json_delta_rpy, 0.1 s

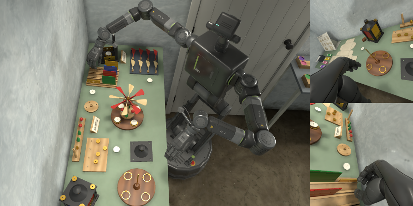R 397 -587 148, 0 0 -100, 97 25 0, 18, tips 15 30 124, 21 64 125, 4 63 125, -12 64 122, -27 66 109. L 484 203 286, 0 0 -100, -100 0 0, 96, tips 15 12 123, 21 -106 124, 4 -106 125, -13 -107 122, -28 -104 102. Base. Camera 1057 492 1521, -45 -37 -81, -73 67 10

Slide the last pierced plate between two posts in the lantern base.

{"right": {"position": {"x": 3.6, "y": 2.2, "z": -3.1}, "rotation": {"roll": 0.1, "pitch": 0.0, "yaw": 4.3}}}
